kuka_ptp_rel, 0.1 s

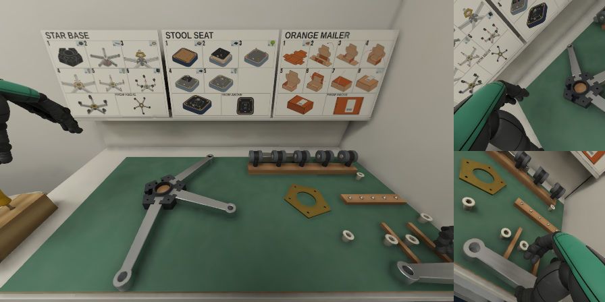R joints 127 136 -104 131 82 -67 -4, 325 -480 71, 0 0 -100, 100 -1 0, 44, tips 15 17 124, 24 76 125, 7 76 125, -10 40 66, -21 39 60. L joints 134 88 -86 113 96 -86 16, 457 363 285, 0 -1 -100, -98 20 0, 96, tips 15 12 123, 21 -106 124, 4 -106 125, -13 -107 122, -28 -104 102. Torso joints 169. Base. Head 0 20. Camera 193 0 431, 84 0 -54, 0 -100 0

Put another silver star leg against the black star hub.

R: PTP_REL {A1 -0.04, A2 -0.12, A3 0.08, A4 -0.08, A5 0.08, A6 -0.17, A7 0.19}
